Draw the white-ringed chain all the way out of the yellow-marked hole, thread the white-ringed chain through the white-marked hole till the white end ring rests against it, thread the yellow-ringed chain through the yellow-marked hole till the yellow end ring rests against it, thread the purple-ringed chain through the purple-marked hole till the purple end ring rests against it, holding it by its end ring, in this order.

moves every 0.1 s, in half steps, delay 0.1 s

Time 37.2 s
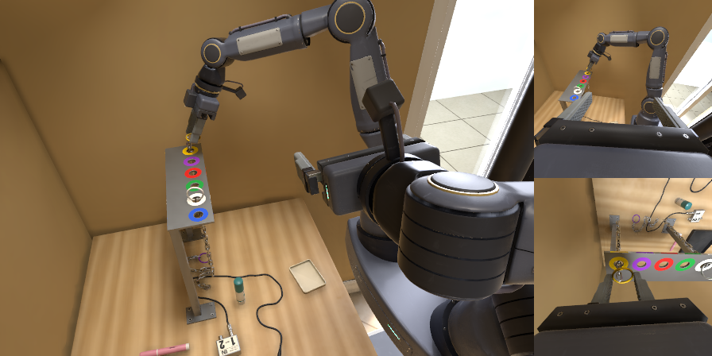C539 R447631454460590484537500407039e544555448 L525568347486532594598488518110e611551293

R504524500
R502508500
R502500500500500498500
hold
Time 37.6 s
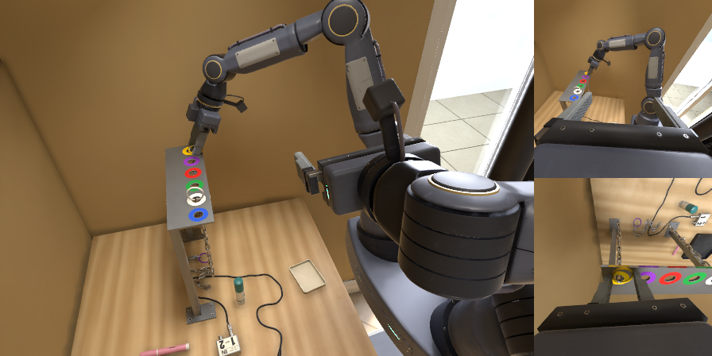C539 R447638454460590484536500407039e542556449 L525568347486532594598488518110e611551293

hold
hold
hold
hold
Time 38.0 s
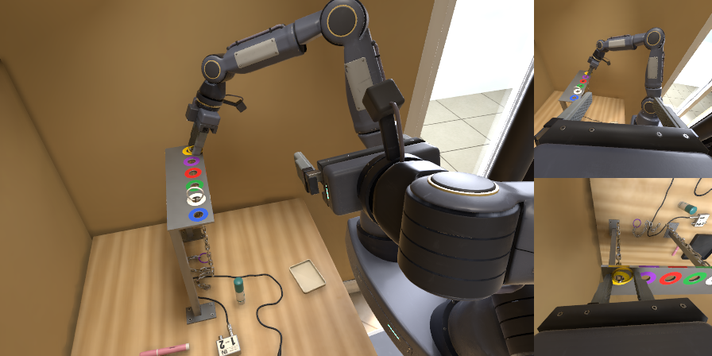C539 R447638454461591484536500407039e542556449 L525568347486532594598488518110e611551293

hold
hold
hold
hold
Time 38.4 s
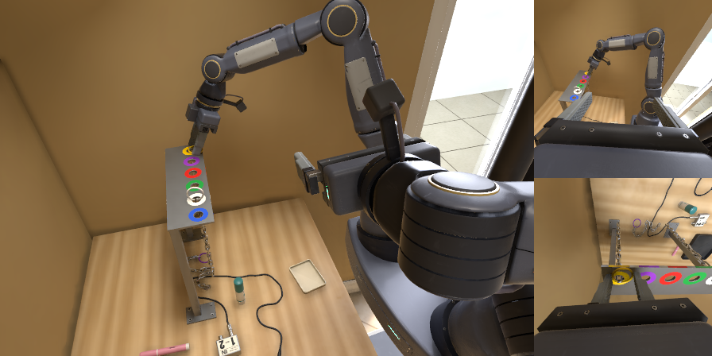C539 R447638454461591484536500407039e542556449 L525568347486532594598488518110e611551293

hold
R502498500500500500511
hold
R502490500
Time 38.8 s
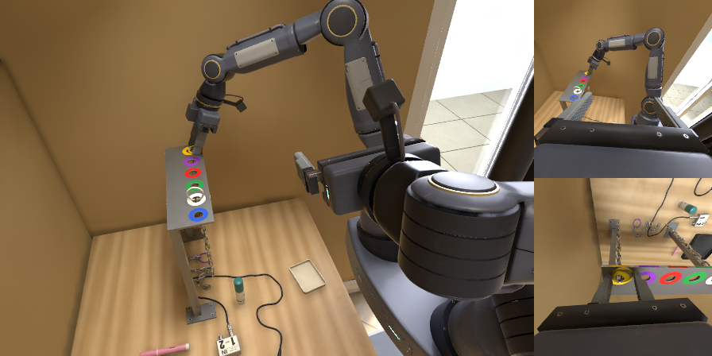C539 R447638454461591484536499407039e542557449 L525568347486532594598488518110e611551293

R504480498
R511466493
R522458485
R539458471500502500500
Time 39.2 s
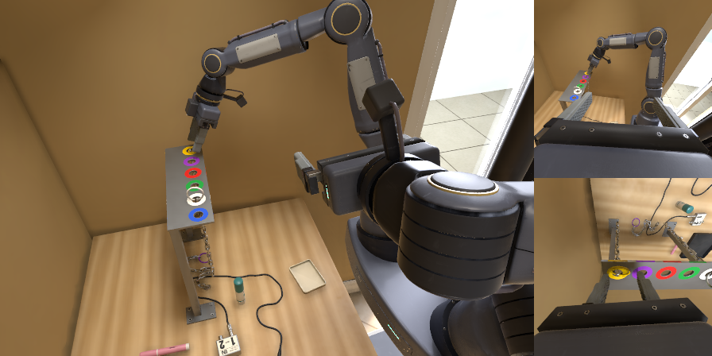C539 R449633453461591484536500407050e544556448 L525568347486532594598488518110e611551293

R555464459500504500500
R566478449500506502500
R570500447500506502500
R559532456500506500500
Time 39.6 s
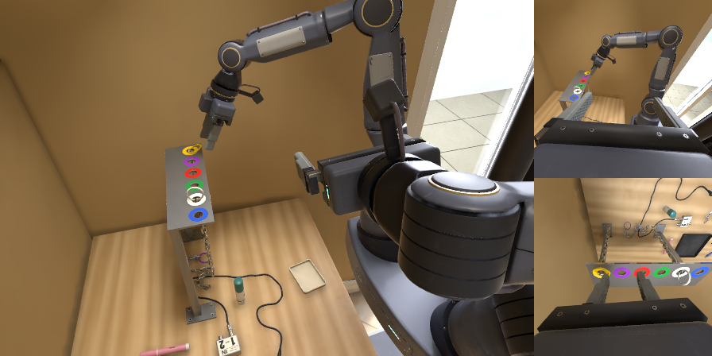C539 R460628444460590486533500406050e556551444 L525568347487532594598488518110e611551293

R544560468500506500500
R528586480500508500500
R517604490500508500500
R510614497498506500500
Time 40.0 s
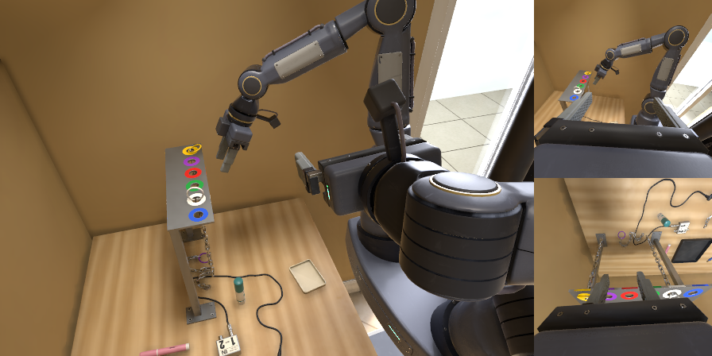C539 R468643437459590488528500404050e562550443 L525568347486532594598488518110e611551293

R508618499500506500500
R506616497500506500500
R506618497500508502500
R506616497500508502500
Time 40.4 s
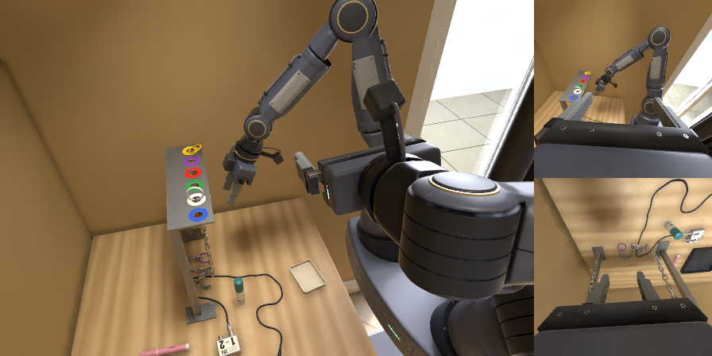C539 R469669437458590490523500403050e546554447 L525568347486532594598488518110e611551293

R505618495500506500500
R504614500500506500500
R502614498500506502500
R487602496500506502500
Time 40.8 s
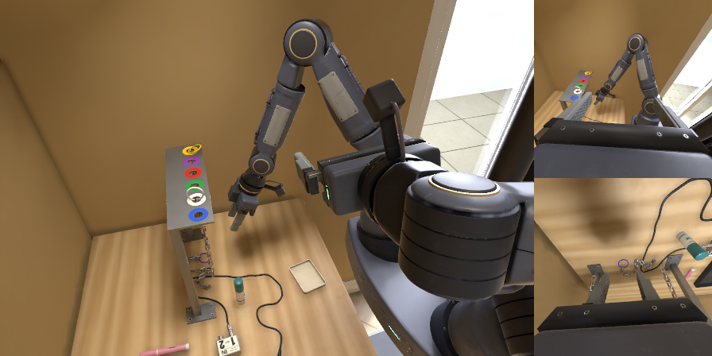C539 R470695436457590492518500402050e523566449 L525568347486532594598488518110e611551293

R471588494500506502500
R444570491
R422552486500502500500
R415534484
